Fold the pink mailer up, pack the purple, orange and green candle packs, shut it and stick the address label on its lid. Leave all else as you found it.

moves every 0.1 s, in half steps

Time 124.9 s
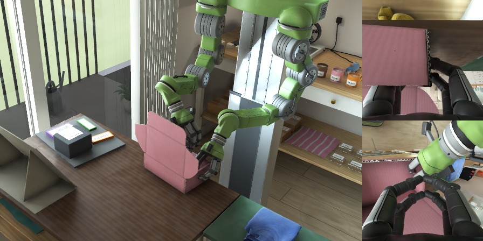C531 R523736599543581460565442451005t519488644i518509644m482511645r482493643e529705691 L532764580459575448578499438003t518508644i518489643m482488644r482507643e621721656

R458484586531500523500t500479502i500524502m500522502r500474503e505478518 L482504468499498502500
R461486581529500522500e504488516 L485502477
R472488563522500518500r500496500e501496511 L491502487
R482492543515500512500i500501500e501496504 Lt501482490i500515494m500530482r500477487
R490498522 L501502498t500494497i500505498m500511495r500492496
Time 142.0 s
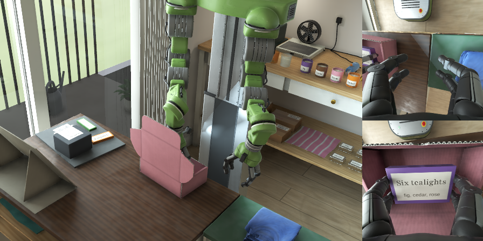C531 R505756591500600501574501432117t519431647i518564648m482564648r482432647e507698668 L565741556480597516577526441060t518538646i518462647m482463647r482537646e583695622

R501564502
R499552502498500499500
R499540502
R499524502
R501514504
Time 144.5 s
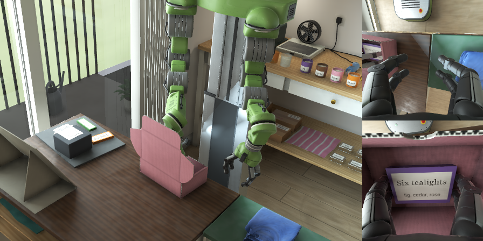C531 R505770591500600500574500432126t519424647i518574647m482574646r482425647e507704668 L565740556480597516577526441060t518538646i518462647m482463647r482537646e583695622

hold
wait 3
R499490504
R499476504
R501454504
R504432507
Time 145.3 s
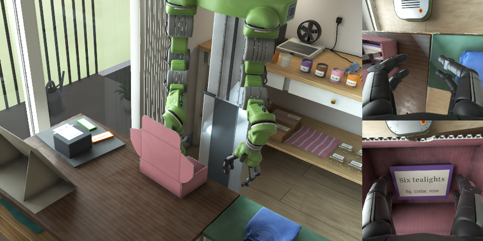C531 R505765591500600500574500432126t519424647i518574647m482575646r482425647e507702669 L565741556480597516577526441060t518538646i518462647m482463647r482537646e583695622

R502416515t500507500i500494500m500493500r500506500
R495410526t500513500i500489500m500488500r500512500
R480422544500502500500t500512500i500488500m500487500r500512500
R457446567t500509500i500489500m500488500r500511500e487496548
R435470586502504499500t500506500i500489500m500488500r500511500
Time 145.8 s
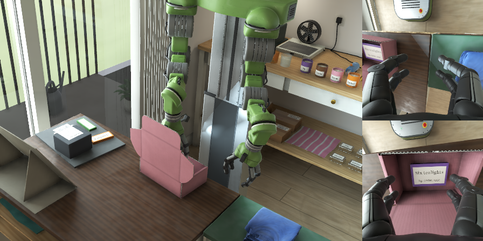C531 R501745600500600498573499432107t519438647i518561647m482560646r482439647e505696677 L565741556480597516577526441060t518538646i518462647m482463647r482537646e583695622

R421486599t500506500i500489500m500487500r500511500
R416490603502504501500t500506499i500489499m500488500r500511499
R417492606504504501500t500507500i500490500m500495501r500510500
R414492601504504501500t500507500i500495500m500495500r500505500
R408494593504504501500t500508500i500496500r500504500
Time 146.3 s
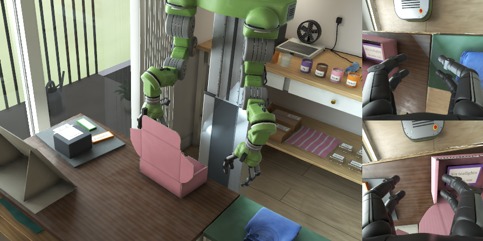C531 R480742625500600499571499429082t519448647i518546647m482547647r482454647e503700696 L565740557480597516577526441060t518538646i518462647m482463647r482537646e583695622

R399494582502506501500t499500500m500499500
R390494567502508501500t500506500i500485499m500486499r500515499
R381494556502508501500t500500499i500499500m500499500r500501500
R377494549504508501500t500503500i500498500m500498500r500502500
R375494547501508502500t500502500i500506500m500506500r500494500
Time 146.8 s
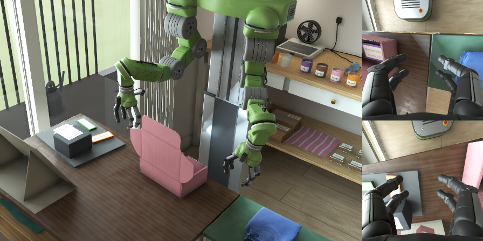C531 R451740641501600499566499425071t518453646i518540646m482541647r482460646e498700698 L565740557480597516577526441060t518538646i518462647m482463647r482537646e583695622

R378494545501508502500
R389502542501508502500i500503500r500497500
R408514535501508502500
R437522526
R467526514
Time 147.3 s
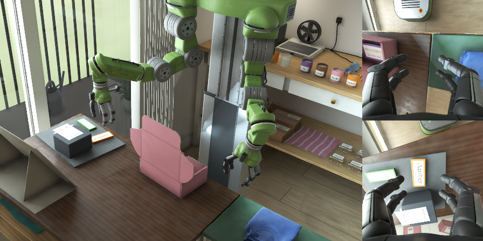C531 R425742650501600500561499421072t518456647i518544646m482544646r482456646e485700693 L565740557480597516577526441060t518538646i518462647m482463647r482537646e583695622

R488520507
hold
hold
hold
hold
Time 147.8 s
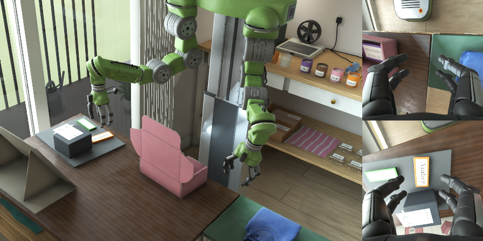C531 R424745651500600500561500421072t518456647i518544646m482544646r482456646e484702693 L565740557480597516577526441060t518538646i518462647m482463647r482537646e583695622

R499514502
R499530502
R499552504
R498566506
R499570504
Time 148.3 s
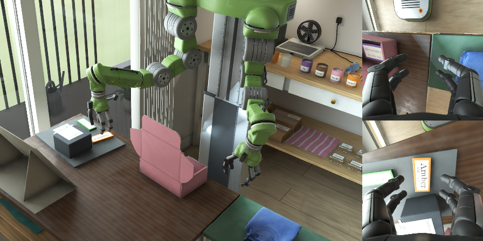C531 R423755651501600501562500421072t518456647i518544646m482544646r482456646e485708694 L565740557480597516577526441060t518538646i518462647m482463647r482537646e583695622

R499564502
R499550502
R501534502
R501520502
R501510502
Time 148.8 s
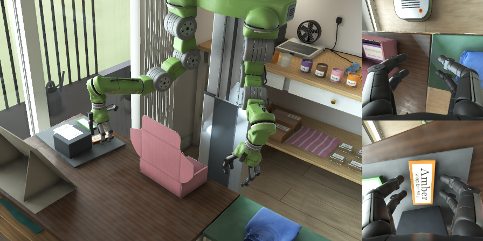C531 R423767651501600500561500421072t518456647i518544646m482544646r482456646e486713695 L565740557480597516577526441060t518538646i518462647m482463647r482537646e583695622

hold
hold
Rt500503500i500497500m500497500r500503500
Rt500508500i500491500m500491500r500509500
Rt500512500i500488500m500488500r500512500
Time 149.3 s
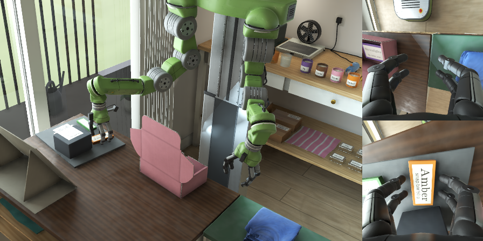C531 R423767651500600500561500421067t518459647i518542646m482542646r482458646e486713695 L565740557480597516577526441060t518538646i518462647m482463647r482537646e583695622

Rt500512500i500488500m500488500r500512500
Rt500501500i500498500m500498500r500502500
Rt500509498i500487498m500487498r500513498
Rt500519494i500472492m500472492r500528492
Rt500530489i500459483m500459483r500541483
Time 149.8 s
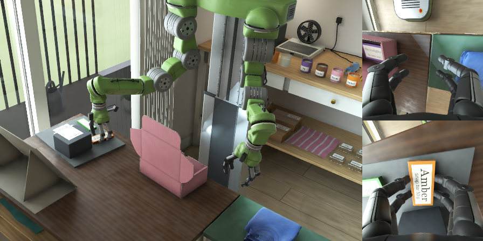C531 R423767651500600500561500421042t518471646i518529646m482529646r482471646e486713695 L565740557480597516577526441060t518538646i518462647m482463647r482537646e583695622

Rt500527491i500463485m500463485r500537485
Rt500524492i500467487m500467487r500534487
Rt500521493i500469489m500470489r500531489
Rt500519494i500472490m500472490r500528490
Rt500518494i500473491m500474491r500527491
Rt500518495i500474492m500475492r500526492
R499496502t500517495i500475492r500525492
R499486502
R502472501m500476492
R501456502i500476492
R501446502
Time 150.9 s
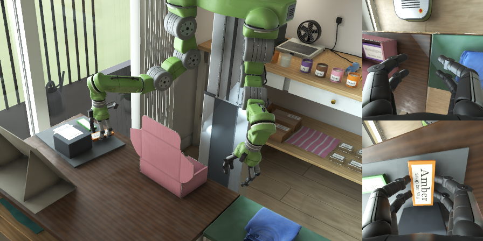C531 R423762651500600500562500421042t518471646i518529646m482529646r482471646e486711695 L565740557480597516577526441060t518538646i518462647m482463647r482537646e583695622

R499452502
R502468501
R502484501500500500500
hold
R499498502
Rt500516496m500477493r500524493
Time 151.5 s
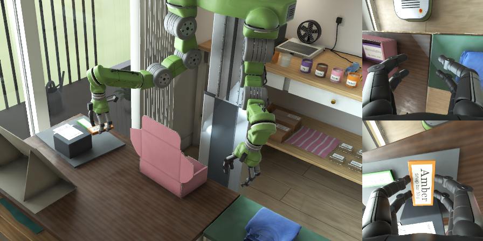C531 R423755651500600500561500421042t518471646i518529646m482529646r482471646e485708694 L565740557480597516577526441060t518538646i518462647m482463647r482537646e583695622

R501496502
R501482502
R504462501
R511440499
R524430494i500477493
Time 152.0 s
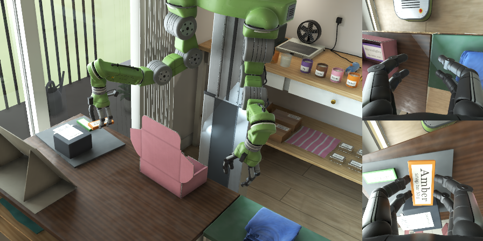C531 R424746651499600500561500421042t518471646i518529646m482529646r482471646e485704694 L565740557480597516577526441060t518538646i518462647m482463647r482537646e583695622

R554442484500496500500m500478493
R585464471501494498500t500516496i500478493r500523493e540488507
R610486464501492498500t500515496e547510511
R623500459501492498500e552516516 Le501500498
R628506456501492498500
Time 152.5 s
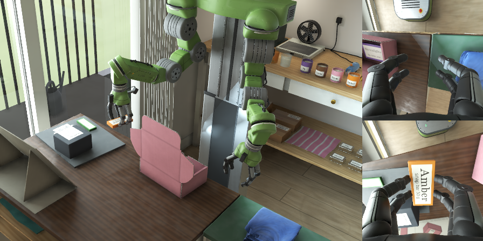C531 R449740642499600500566501425042t518471646i518529646m482529646r482471646e496702697 L565740557480597516577526441060t518538646i518462647m482463647r482537646e583695622

R626508456501492498500
R623506451499492498500
R618506441499492496500
R609504426499492496500
R599502413499494498500
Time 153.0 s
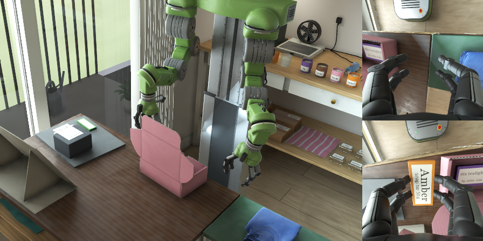C531 R479742626499600500571501429042t518471646i518529646m482529646r482471646e503701697 L565740557480597516577526441060t518538646i518462647m482463647r482537646e583695622

R592500405499494498500
R591500403
R585502403499496498500
R575506409498496499500
R558516418
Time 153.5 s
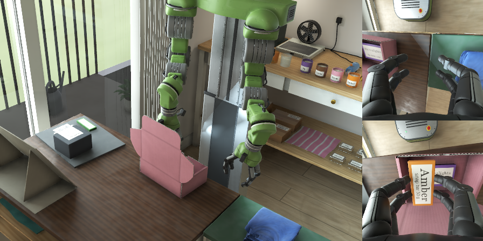C531 R501743601499600502573502432042t518471646i518529646m482529646r482471646e505697678 L565741556480597516577526441060t518538646i518462647m482463647r482537646e583695622

R540530430496498499500
R524544449
R513556468
R506562487
R501564498
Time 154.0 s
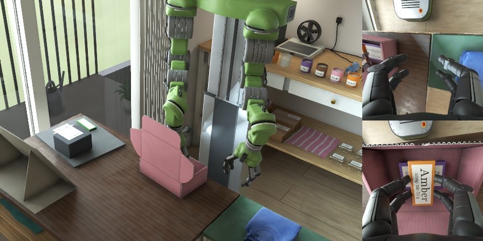C531 R505757591500600501574501432042t518471646i518529646m482529646r482471646e507701668 L565741556480597516577526441060t518538646i518462647m482463647r482537646e583695622

R499552502
R499540502
R501524502
R501514502
R499506502
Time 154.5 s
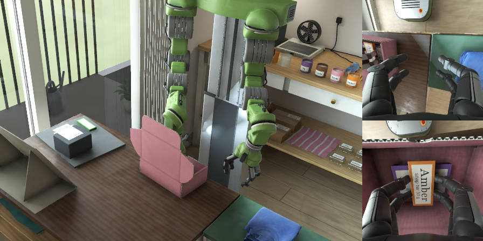C531 R505765591500600500574500432042t518471646i518529646m482529646r482471646e507705668 L565741556480597516577526441060t518538646i518462647m482463647r482537646e583695622

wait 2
Rt500511497i500483496m500484496r500517496
Rt500504499i500494499m500494499r500506499
Rt500499500i500501500m500501500r500499500
Rt500499500i500501500m500501500r500499500
Rt500498500i500502500m500501500r500498500
Rt500498500i500502500m500502500r500498500
Rt500494500i500506500m500505500r500494500
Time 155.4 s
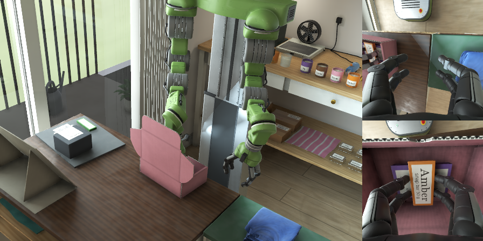C531 R505765591500600500574500432048t518467646i518532646m482532646r482468646e507705668 L565740556480597516577526441060t518538646i518462647m482463647r482537646e583695622

Ri500508500m500508500r500492500
Ri500509500m500508500r500492500
Rm500507500r500493500
Ri500505501m500505501r500495501
hold
hold
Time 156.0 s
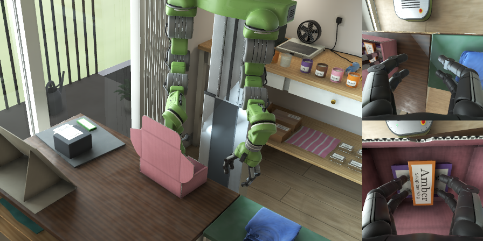C531 R505765591500600500574500432063t518463646i518541647m482541647r482459647e507705668 L565740556480597516577526441060t518538646i518462647m482463647r482537646e583695622

hold
R501498504i500500501m500499500r500500501
R501486504i500499500r500501500
R501470504i500498500m500498500
R503444505i500497500m500497500r500502500
R503426513t500495501i500502500m500502500r500498500
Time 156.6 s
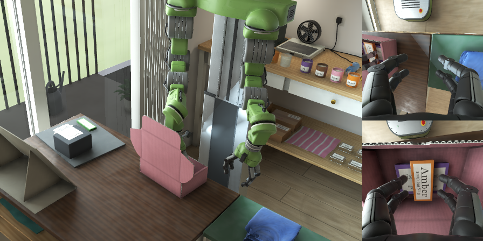C531 R506759591500600500574500432062t518463646i518540647m482540647r482460647e507703669 L565741556480597516577526441060t518538646i518462647m482463647r482537646e583695622

R490422528t500490501i500508500m500508500r500492500
R471432544t500485500i500514500m500514500r500487500
R445454564t500483500i500517500m500517500r500483500
R424472581502502501500t500483499i500518499m500518499r500482499e480504559
R411486590t500482499i500518499m500518499r500481499e481518563
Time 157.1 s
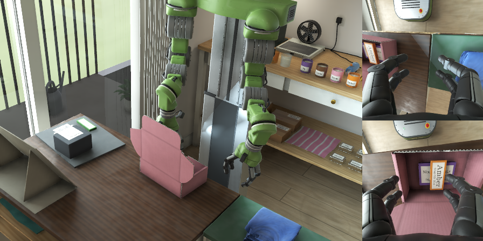C531 R496744604500600499573499432099t518442647i518557647m482557647r482443647e504699679 L565741556480597516577526441060t518538646i518462647m482463647r482537646e583695622

R406490592t500486500i500518499m500518499r500482499e482526559 Le501500498
R404492592t500489499i500512499e485518556
R404494592502502501500t500494500e490508551
R402494591e492504545
R401494589e490504535
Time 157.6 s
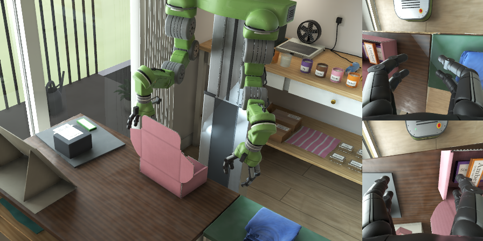C531 R471742627500600499573499431126t518425646i518575646m482575646r482425646e501703695 L565741557480597516577526441060t518538646i518462647m482463647r482537646e583695622

R398494586e488502522
R396496584e482502512
R393496581502502501500e476504504
R393496579e471500500
R393494581501502502500e463498498
